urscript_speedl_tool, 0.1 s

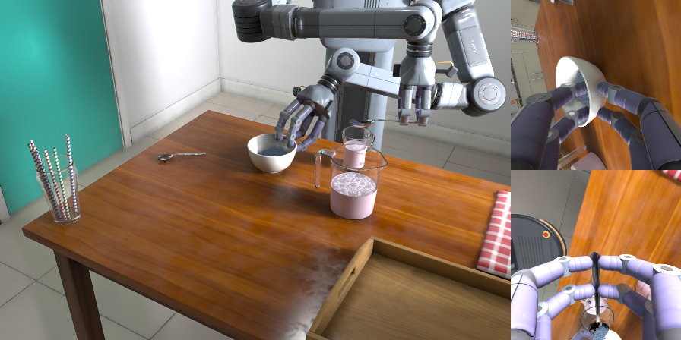R 392 601 1206, 1 99 -11, -17 -10 -98, 6, tips 22 -13 155, 22 13 156, -22 11 156, -22 -11 156. L 84 682 1267, -58 66 -48, 51 75 42, 9, tips 22 11 176, 22 -16 176, -22 -14 176, -22 12 175. Camera 741, -1 52 85, 100 1 0

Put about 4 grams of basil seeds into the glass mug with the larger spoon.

speedl(in_tool([-0.007, 0.003, -0.022, 0.04, 0.32, -0.01]), a=5) # right
rq_move(255) # right
set_thumb([0.000, 0.000, 0.000]) # right
set_index([0.000, 0.000, 0.000]) # right
set_middle([0.000, 0.000, 0.000]) # right
set_ring([0.000, 0.000, 0.000]) # right
speedl(in_tool([0.000, 0.000, 0.000, 0.00, 0.00, 0.00]), a=5) # left
rq_move(255) # left
set_thumb([0.000, 0.000, 0.000]) # left
set_index([0.000, 0.000, 0.000]) # left
set_middle([0.000, 0.000, 0.000]) # left
set_ring([0.000, 0.000, 0.000]) # left
